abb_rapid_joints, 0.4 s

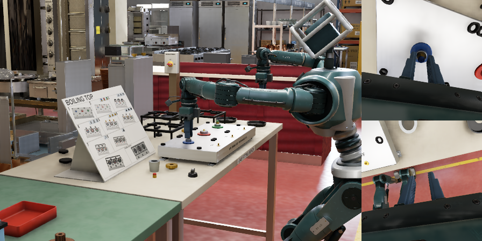R joints 140 71 -124 110 -72 99 36, 384 -362 1009, -1 -1 -100, 0 -100 1, 27. L joints 96 31 -94 76 -85 90 48, 552 177 910, 0 0 -100, 6 -100 0, 23. Torso joints 314. Base. Camera -252 2116 1362, 39 -90 -18, -92 -40 0
T_ROB_R: MoveAbsJ [139.8,71.0,-124.3,110.0,-71.8,98.5,35.8], vmax, fine, tool0;
T_ROB_R: g_MoveTo 26.9;
T_ROB_L: MoveAbsJ [96.0,31.3,-94.4,75.9,-84.6,89.9,47.7], vmax, fine, tool0;
T_ROB_L: g_MoveTo 22.6;
Set_torso [313.9];
Set_base [0.0,0.0,0.0];

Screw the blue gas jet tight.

T_ROB_L: MoveAbsJ [97.2,31.2,-96.3,76.0,-83.4,88.9,98.4], vmax, fine, tool0;
Set_base [0.1,-0.1,0.0];
